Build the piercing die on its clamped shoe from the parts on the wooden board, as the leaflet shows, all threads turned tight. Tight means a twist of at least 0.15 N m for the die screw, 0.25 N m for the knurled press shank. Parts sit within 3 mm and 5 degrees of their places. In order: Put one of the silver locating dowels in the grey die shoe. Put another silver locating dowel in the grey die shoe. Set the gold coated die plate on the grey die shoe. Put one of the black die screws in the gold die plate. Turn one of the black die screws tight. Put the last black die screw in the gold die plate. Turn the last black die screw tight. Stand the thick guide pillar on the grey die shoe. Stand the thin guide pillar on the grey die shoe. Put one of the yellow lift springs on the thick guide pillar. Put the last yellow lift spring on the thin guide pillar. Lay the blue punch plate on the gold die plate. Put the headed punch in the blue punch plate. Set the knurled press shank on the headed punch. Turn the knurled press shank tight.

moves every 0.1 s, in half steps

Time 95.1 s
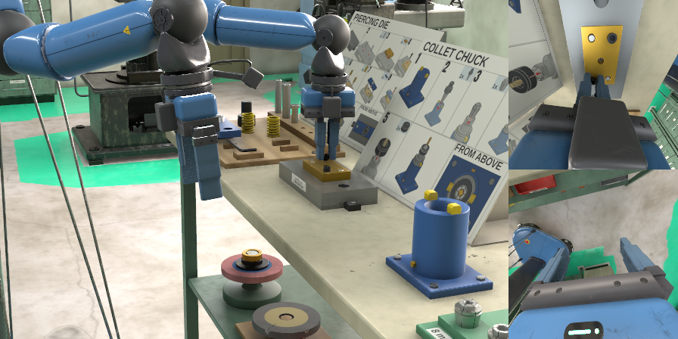C517 R480588522511599494530491405094e406544565 L532610638499600499400499498012e459538667

L500500500498610499500
L501500498498610499500
L501500498498608499500
L500500500498608499500
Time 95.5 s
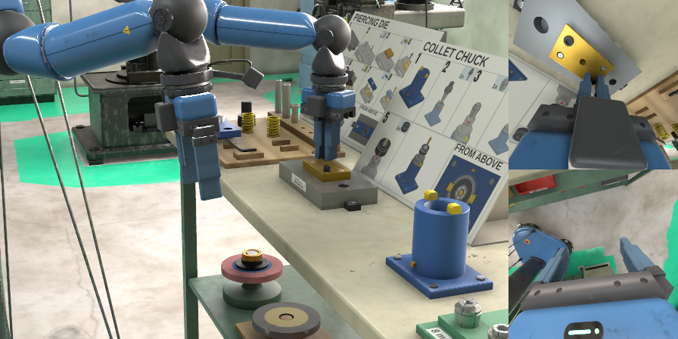C517 R480587522511599494530491405094e406544565 L532610638499600500432500573012e459538667

L500500500498610499500
L500500500498610499500
L500500500498602499510
L500500500498562499509
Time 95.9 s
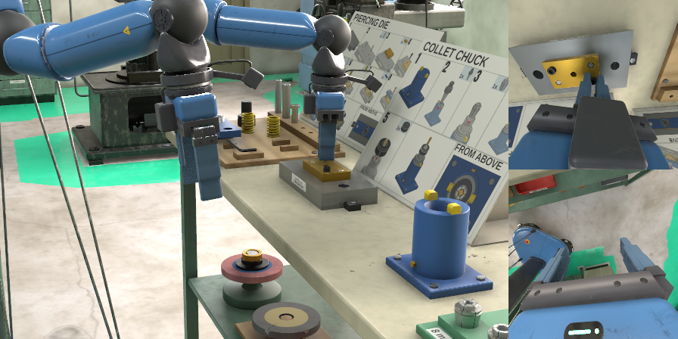C517 R480588522511599494530491405094e406544565 L532610638499600500506500600012e459538667

L500500500498522499500
hold
L500500500500492500500
L500500500500452500500
